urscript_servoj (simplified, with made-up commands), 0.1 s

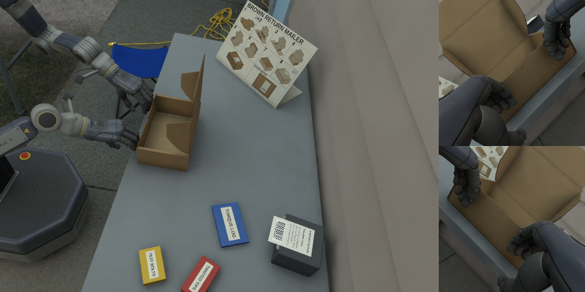R joints 51 40 -89 104 7 -49 38, 549 -74 857, 38 13 -92, 87 29 40, 41, tips 15 19 124, 21 74 125, 4 75 125, -13 74 122, -27 77 110. L joints 46 24 -73 104 6 -52 20, 548 77 856, 38 -11 -92, -88 27 -40, 40, tips 15 -19 124, 21 -74 126, 4 -75 125, -12 -75 122, -28 -77 109. Torso joints 538. Base. Camera 793 -675 1663, 4 63 -77, 98 12 15
right: servoj([0.8853, 0.6984, -1.5496, 1.8102, 0.1281, -0.8541, 0.6712])
right: rq_move(147)
right: set_thumb([0.015, 0.019, 0.124])
right: set_index([0.021, 0.074, 0.125])
right: set_middle([0.004, 0.075, 0.125])
right: set_ring([-0.013, 0.074, 0.122])
right: set_little([-0.027, 0.077, 0.110])
left: servoj([0.8009, 0.4258, -1.2713, 1.8169, 0.1004, -0.9082, 0.3551])
left: rq_move(149)
left: set_thumb([0.015, -0.019, 0.124])
left: set_index([0.021, -0.074, 0.126])
left: set_middle([0.004, -0.075, 0.125])
left: set_ring([-0.012, -0.075, 0.122])
left: set_little([-0.028, -0.077, 0.109])
set_torso([0.538])
set_base([0.000, 0.000, 0.0000])

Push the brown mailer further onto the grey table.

right: servoj([0.8087, 0.7366, -1.4855, 1.7271, 0.1619, -0.8190, 0.6707])
right: set_thumb([0.015, 0.018, 0.124])
right: set_index([0.021, 0.075, 0.126])
right: set_ring([-0.013, 0.075, 0.122])
right: set_little([-0.028, 0.077, 0.110])
left: servoj([0.7233, 0.5032, -1.2153, 1.7371, 0.1370, -0.8773, 0.3882])
left: set_thumb([0.015, -0.020, 0.125])
left: set_index([0.021, -0.075, 0.126])
set_base([0.000, 0.000, -0.0001])
